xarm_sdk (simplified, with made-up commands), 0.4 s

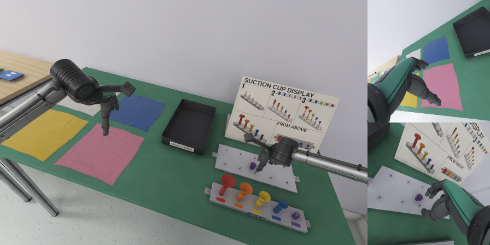R 580 -361 71, 0 0 -100, 82 -57 0, 37, tips 15 21 124, 24 73 125, 6 73 125, -10 40 66, -22 40 60. L 623 192 228, 0 0 -100, -100 -1 0, 96, tips 15 12 123, 21 -106 124, 4 -106 125, -13 -107 122, -28 -104 102. Base. Camera 191 21 619, 74 -11 -67, -4 -99 11
right.set_servo_cartesian([580.4, -361.0, 70.8, -180.0, 0.0, 55.4])
right.set_gripper_position(329)
right.move_thumb(15.0, 20.6, 124.4)
right.move_index(23.9, 72.6, 125.0)
right.move_middle(6.2, 72.9, 125.1)
right.move_ring(-10.2, 40.3, 66.0)
right.move_little(-21.7, 39.6, 59.5)
left.set_servo_cartesian([623.0, 192.0, 227.9, -179.8, -0.1, -89.5])
left.set_gripper_position(850)
left.move_thumb(15.1, 12.0, 123.1)
left.move_index(21.1, -105.7, 124.2)
left.move_middle(4.0, -106.2, 125.3)
left.move_ring(-12.5, -106.9, 121.6)
left.move_little(-28.1, -104.5, 102.2)
base.move(0.0, 0.0, 0.0)

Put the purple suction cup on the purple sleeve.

right.set_servo_cartesian([604.8, -358.5, 51.7, -179.2, -0.3, 54.2])
right.set_gripper_position(328)
right.move_thumb(14.7, 20.5, 124.5)
right.move_index(23.9, 72.5, 125.0)
right.move_middle(6.2, 72.4, 125.1)
right.move_ring(-10.3, 40.4, 66.1)
right.move_little(-21.5, 39.6, 59.5)
left.set_servo_cartesian([622.6, 191.8, 228.1, -179.8, -0.1, -89.5])
base.move(-0.1, 0.0, 0.0)
